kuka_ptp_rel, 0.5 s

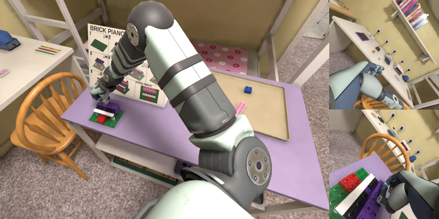R joints 126 9 0 90 -14 -3 -28, 604 -191 51, 1 1 -100, 91 41 1, 0, tips 14 33 88, 17 41 89, 6 36 57, -9 35 50. L joints 150 38 -21 141 -67 50 18, 500 262 256, 78 -62 9, -61 -73 31, 81, tips 13 10 103, 18 -89 104, 3 -89 105, -11 -90 102. Torso joints 624. Base. Head -47 53. Camera 101 -53 589, 41 -44 -80, -74 -68 0

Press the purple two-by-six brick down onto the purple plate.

R: PTP_REL {A1 3.52, A2 -0.05, A3 -0.26, A4 1.82, A5 0.24, A6 -1.47, A7 0.40}
L: PTP_REL {A1 0.18, A2 0.68, A3 -0.19, A4 0.49, A5 -0.61, A6 -0.21, A7 -1.31}
